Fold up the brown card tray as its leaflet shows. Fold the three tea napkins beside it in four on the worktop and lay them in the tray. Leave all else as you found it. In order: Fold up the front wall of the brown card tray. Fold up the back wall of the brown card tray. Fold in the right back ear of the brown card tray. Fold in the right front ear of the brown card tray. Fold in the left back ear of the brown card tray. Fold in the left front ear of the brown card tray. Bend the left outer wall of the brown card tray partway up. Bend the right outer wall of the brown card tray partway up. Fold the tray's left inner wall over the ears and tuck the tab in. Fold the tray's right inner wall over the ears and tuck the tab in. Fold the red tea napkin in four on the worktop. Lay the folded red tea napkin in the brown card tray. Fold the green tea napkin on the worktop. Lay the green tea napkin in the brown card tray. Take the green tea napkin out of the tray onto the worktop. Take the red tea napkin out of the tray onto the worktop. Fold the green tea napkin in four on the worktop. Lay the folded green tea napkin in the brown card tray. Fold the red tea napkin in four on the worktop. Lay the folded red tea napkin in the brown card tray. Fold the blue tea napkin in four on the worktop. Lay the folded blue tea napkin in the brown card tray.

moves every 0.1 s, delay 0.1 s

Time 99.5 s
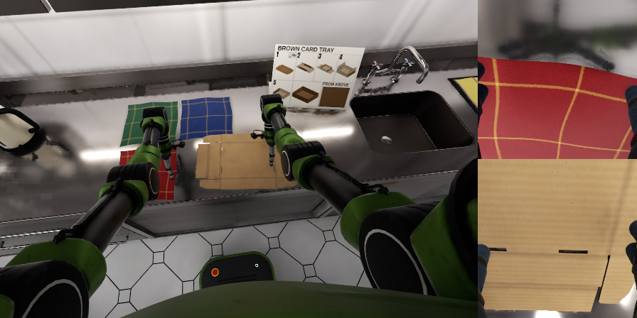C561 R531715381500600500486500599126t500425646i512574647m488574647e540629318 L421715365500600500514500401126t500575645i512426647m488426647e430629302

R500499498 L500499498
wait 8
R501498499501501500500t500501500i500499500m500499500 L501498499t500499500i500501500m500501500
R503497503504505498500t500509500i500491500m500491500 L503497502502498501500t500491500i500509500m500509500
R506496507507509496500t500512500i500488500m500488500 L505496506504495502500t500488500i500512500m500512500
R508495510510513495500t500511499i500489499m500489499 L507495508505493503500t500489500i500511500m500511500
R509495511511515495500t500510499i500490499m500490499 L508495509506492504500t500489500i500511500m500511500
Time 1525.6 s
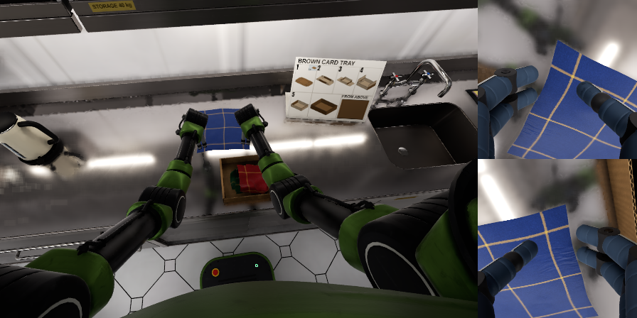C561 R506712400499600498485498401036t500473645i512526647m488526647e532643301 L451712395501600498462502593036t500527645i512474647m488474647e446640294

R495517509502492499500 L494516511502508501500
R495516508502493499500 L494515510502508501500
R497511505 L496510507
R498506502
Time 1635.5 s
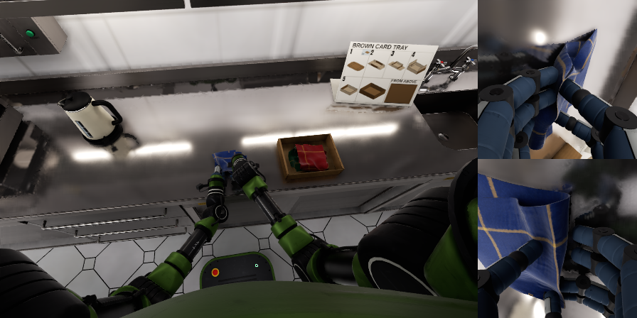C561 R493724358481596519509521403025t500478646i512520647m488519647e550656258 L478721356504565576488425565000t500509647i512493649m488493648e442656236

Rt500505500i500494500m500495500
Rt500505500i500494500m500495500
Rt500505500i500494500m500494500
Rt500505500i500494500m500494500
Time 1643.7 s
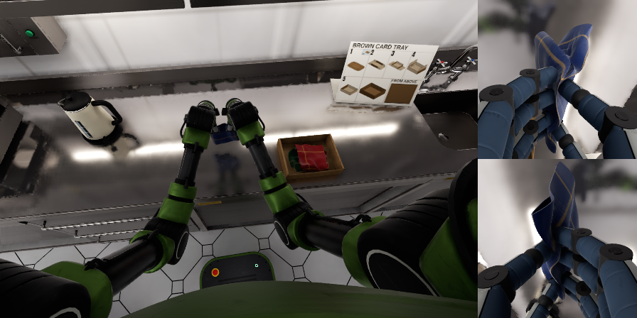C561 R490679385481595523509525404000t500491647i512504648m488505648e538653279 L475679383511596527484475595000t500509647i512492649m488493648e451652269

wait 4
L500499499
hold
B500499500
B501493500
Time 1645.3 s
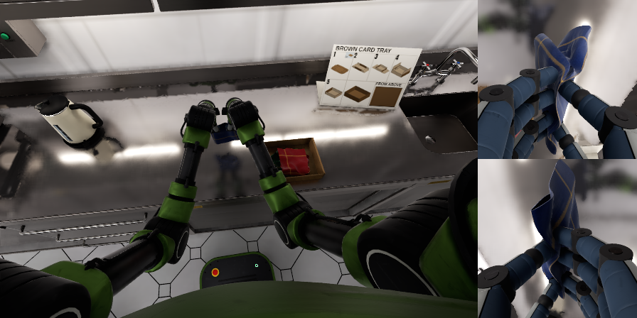C561 R495675391482595523510525404000t500491647i512504648m488505648e544650286 L480675389511596527483475595000t500509647i512492649m488493648e457648276

B506432500
B506432500
B507434500
R501500499 B506437500
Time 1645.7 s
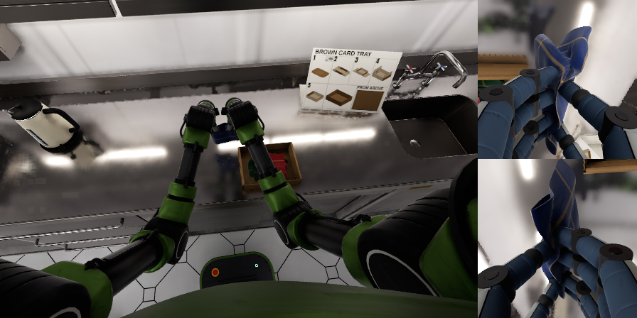C562 R496677386482595524509526404000t500491647i512504648m488505648e544651281 L480676384511595527484475595000t500509647i512492649m488493648e457650271

B506441500
B505446500
B505453500
B503462500
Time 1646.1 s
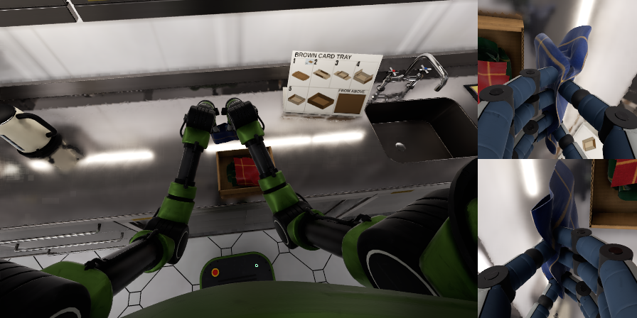C561 R490675386481595523510525404000t500491647i512504648m488505648e540649282 L474674384511596527483475595000t500509647i512492649m488493648e453648271

B502471500
B502481500
B501491500
hold
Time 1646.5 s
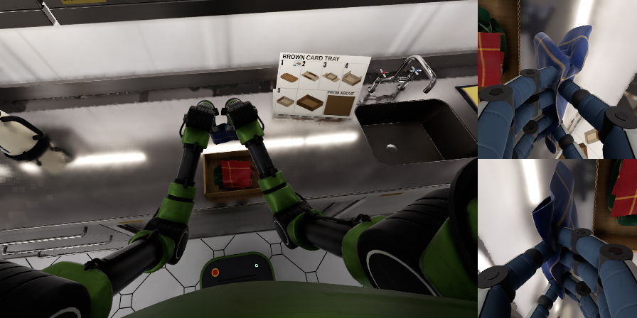C561 R494674388481595523510525404000t500491647i512504648m488505648e541648282 L478673386511596527484475595000t500509647i512492649m488493648e454647272

hold
hold
hold
hold
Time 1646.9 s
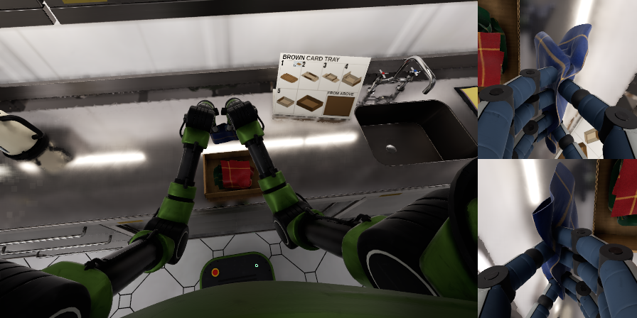C562 R489674384482595524509526404000t500491647i512504648m488505648e537649278 L474674382512595527484475595000t500509647i512492649m488493648e450648269

hold
hold
hold
hold
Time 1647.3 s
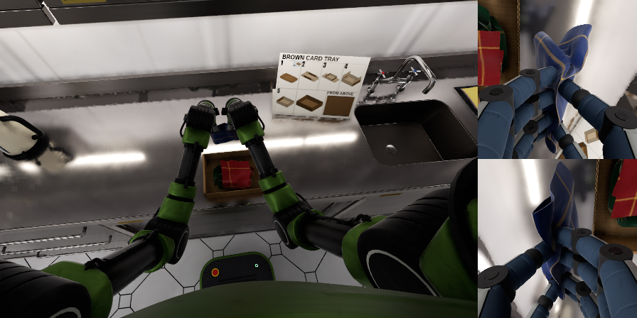C562 R490674384482595524509525404000t500491647i512504648m488505648e537649278 L474674382511596527484475595000t500509647i512492649m488493648e450648269

hold
hold
R501503499 L500503499
R501508499 L501508499
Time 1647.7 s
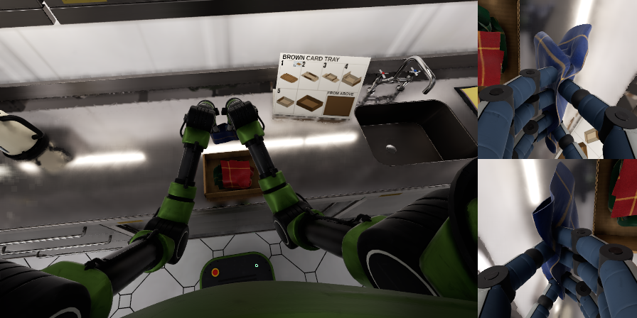C562 R490674384482595524509526404000t500491647i512504648m488505648e537649278 L474674382511595527484475595000t500509647i512492649m488493648e450648269

R501511499 L501511499
R501513499 L501513499
R501513499 L500513498
R501513499 L500513498
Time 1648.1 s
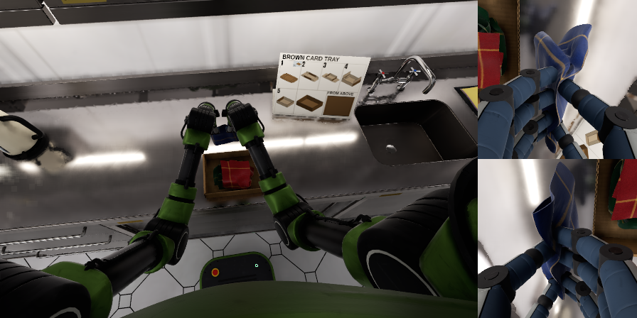C562 R490677384482595523509525404000t500491647i512504648m488505648e537649278 L474677382511596527484475595000t500509647i512492649m488493648e450648268

R501513498 L500513498
R501513498 L501513499
R501513498 L501513499
R501513499 L501513499
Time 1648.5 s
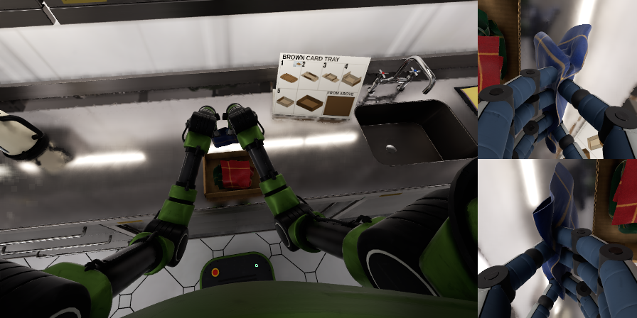C562 R490682384482595524509525404000t500491647i512504648m488505648e538650277 L474681382511596527484475595000t500509647i512492649m488493648e450648267

R501513499501500500500 L500514498
R500513499 L500513498
R500512498 L500512498500501500500
R500511498 L500512498
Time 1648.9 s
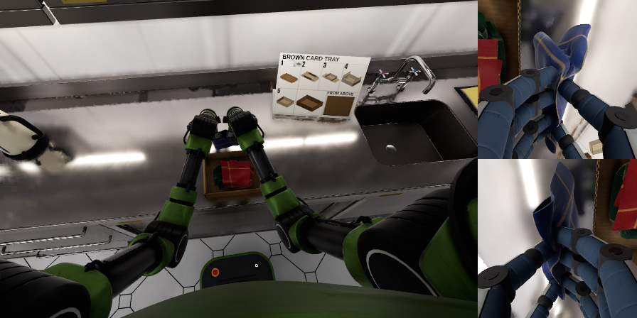C562 R490686384482595524509526404000t500491647i512504648m488505648e538650276 L474685382511596527484475595000t500509647i512492649m488493648e450648267

R501510497501500500500 L501511497501501501500
R501509495502500500500 L501510495502500501500
R501508491503500500500 L501509491503500501500
R502508486504500501500 L501508487504500500500
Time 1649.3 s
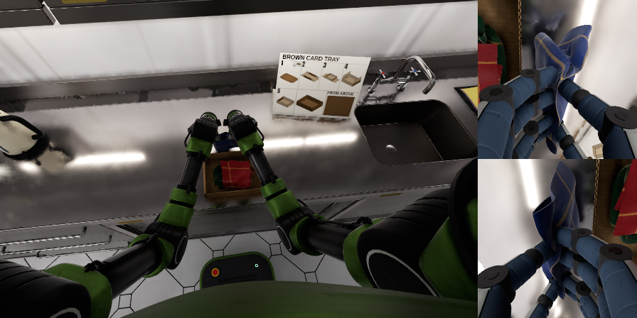C562 R490689384482595525509527404000t500491647i512504648m488505648e539650275 L474689382511595528485474595000t500509647i512492649m488493648e449649266

R502507481505500501500 L502507482504500500500
R503506478505500501500 L503507478505500500500
R503507475505500500500 L503506475505500501500
R504507475504500500500 L503507474505500501500
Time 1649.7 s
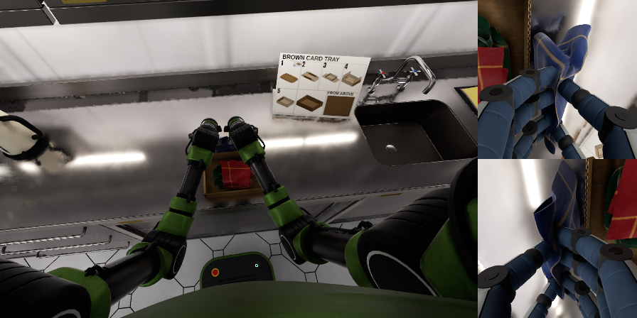C561 R495691383481594529510531405000t500491647i512504648m488505648e546651273 L480691381511594532484470594000t500509647i512492649m488493648e453650263

R504507475505500501500 L503507475505500501500
R503508476505500501500 L503508476505500501500
R503509478505500501500 L503509477505500501500
R503510479505500501500 L503510478505500501500
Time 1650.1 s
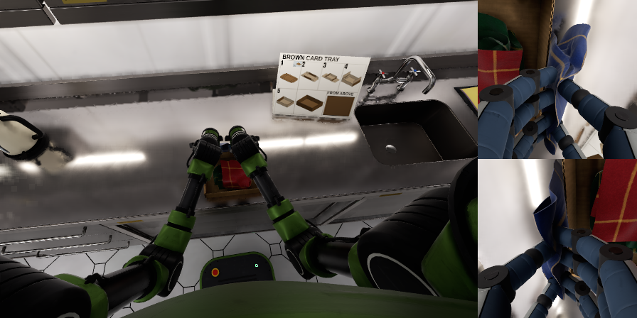C562 R492694372481592534509536407000t500491647i512504648m488505648e545654260 L476694370510592537485465592000t500509647i512492649m488493648e447653251

R503510479506500501500 L503511479505500501500
R503510479506500501500 L503510480506500500500
R503510480506500501500 L502510480506500500500
R503510481505500501500 L502511479506500500500
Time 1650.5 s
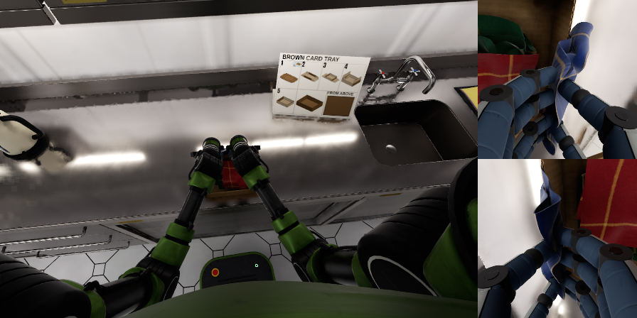C562 R492698366480590539509541409000t500491646i512504648m488505648e549654253 L477697364509590542485459590000t500509647i512492649m488493648e444654243

R502510481505500501500 L502510480505500501500
R502510481505500500500 L502510481505500501500
R503509481505500500500 L503509481505500501500
R503508482505500500500 L503508482505500501500
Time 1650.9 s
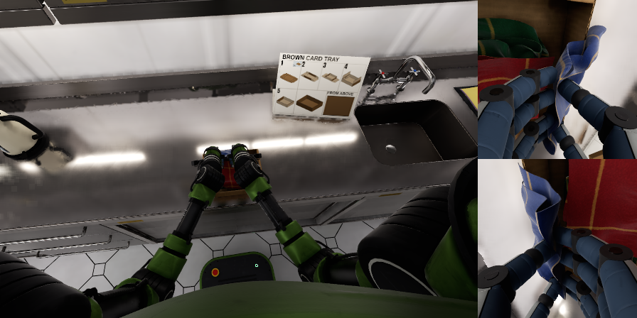C562 R493701360479587544508546412000t500491646i512504648m488505648e553654247 L477701358509588547486454588000t500509647i512492649m488493648e442654237

R503507482504500501500 L502507482
R502506483504500501500 L502507483504500500500
R502506484504500501500 L502507483503500500500
R502506484 L502506484503500500500
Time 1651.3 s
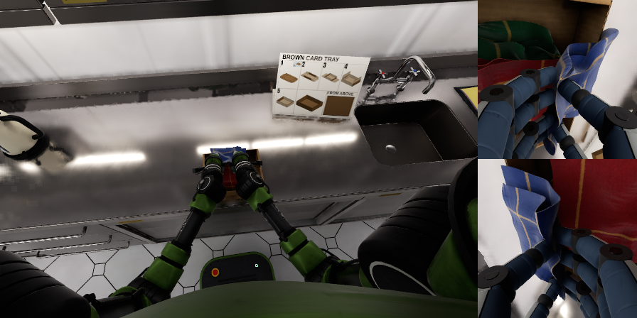C562 R494703355479585548508551414000t500491646i512504648m488505648e556654243 L478703353508586551486450586000t500509647i512492649m488493648e440654232

R502505485503500500500 L502505484503500501500
R502505485503500500500 L501505485503500501500
R502504486503500501500 L501505486
R502504486 L502505486502500500500
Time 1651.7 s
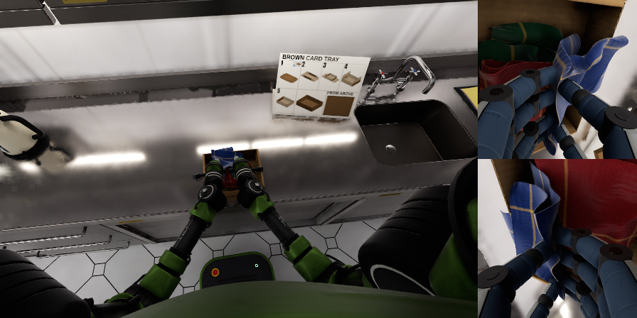C562 R494705351479583551508553416000t500491646i512504648m488505648e559653240 L479705349508584554486447584000t500509647i512492649m488493648e438654228

R502504487502501501500 L502504487502500500500
R502503488502501500500 L502503487503500500500
R502503488502500500500 L501503488
R502502488502500500500 L501503488502500500500
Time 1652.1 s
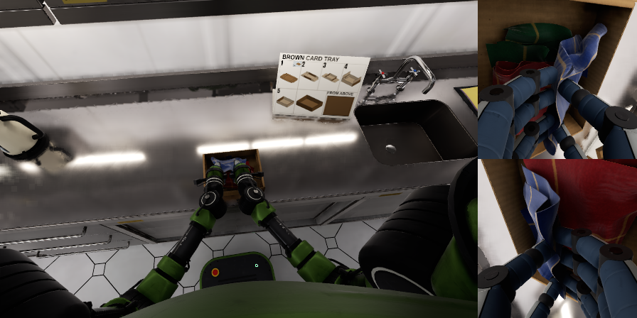C562 R495707347478582553507555417000t500491646i512504648m488505648e562653237 L479706345507582556486445582000t500509647i512492649m488493648e436654226

R502502488502500500500 L501502488
R501501489502500500500 L501502489502500500500
R501501492 L501501491
hold
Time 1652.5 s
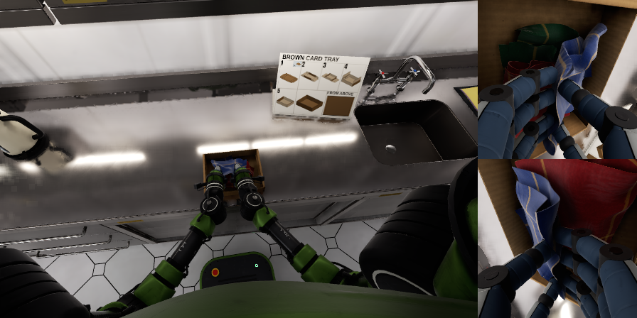C561 R495707344478581555508557418000t500491646i512504648m488505648e564652236 L480707342507581558486444581000t500509647i512492649m488493648e434653223

hold
hold
hold
R500496501499500500500 L499496501498500500500
R500492503498500500500 L499492504497500500500
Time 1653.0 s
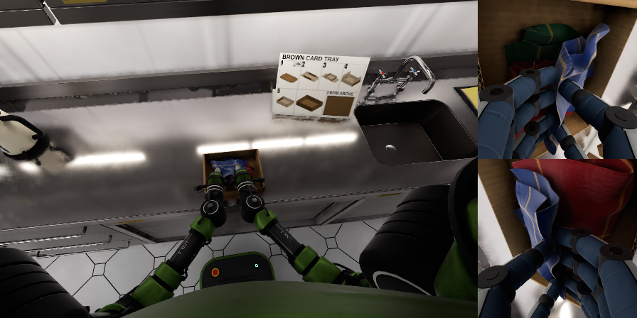C561 R495708343478581555508558419000t500491646i512504648m488505648e565652235 L480708341507581558486443581000t500509647i512492649m488493648e433653223

R500488505497501500500 L499488506496500500500
R500487506496501500500 L499487507496500500500
R500487507495501499500 L499486507495500500500
R499486508495500499500 L498486507495500499500
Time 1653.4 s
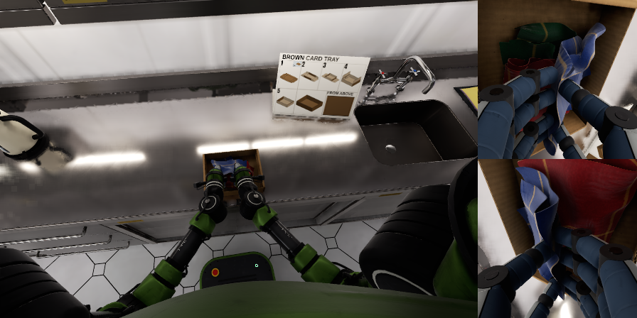C561 R495705344478582553507555417000t500491646i512504648m488505648e564652236 L479705342507583556486446583000t500509647i512492649m488493648e434653224

R499486508495500499500 L498485508495500499500
R498484509495500500500 L498484509495500499500
R499484509495500500500 L499483510494500500500
R499483509494500499500 L499483510494500499500
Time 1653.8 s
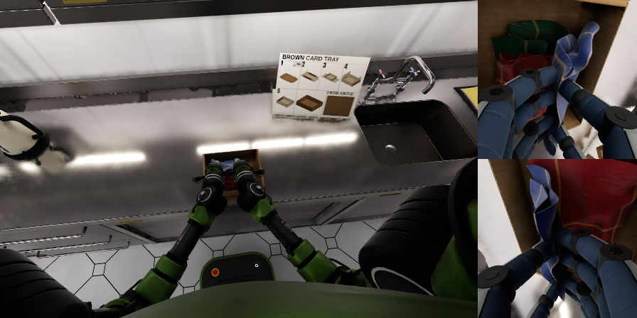C562 R495701347479585548508551414000t500491646i512504648m488505648e561653237 L479701345508586551486450586000t500509647i512492649m488493648e436654226

R499482510494500499500 L498482511494500499500
R498481511494500499500 L498481512494501499500
R498481512494500500500 L498480513494500500500
R498480513494500501500 L499479513494500501500
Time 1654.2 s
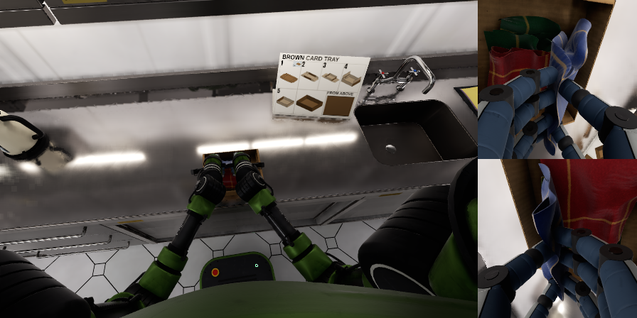C562 R495696350480588543508545411000t500491646i512504648m488505648e558654241 L478696348509589545485456589000t500509647i512492649m488493648e439654230

R499479514495500501500 L499478514495500502500
R499478515495500501500 L499477515495500502500
R500477515495500501500 L499477516495501502500
R500477516495500502500 L499477516494501502500
